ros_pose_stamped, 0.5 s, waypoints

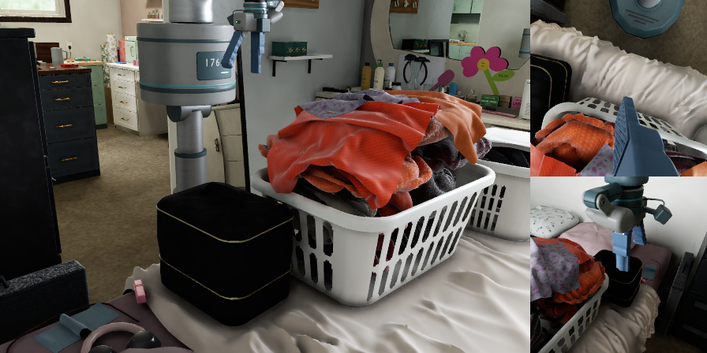R 436 -78 521, 0 0 -100, 0 100 0, 90. Camera 1415 -984 647, -68 66 -32, 69 72 2
pose: {position: {x: 0.4359, y: -0.0781, z: 0.5210}, orientation: {x: 0.000, y: -1.000, z: 0.000, w: 0.000}}
gripper: {position: 0.0900}

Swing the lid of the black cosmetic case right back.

pose: {position: {x: 0.4453, y: -0.1064, z: 0.5064}, orientation: {x: -0.070, y: -0.998, z: 0.000, w: 0.001}}
gripper: {position: 0.0448}
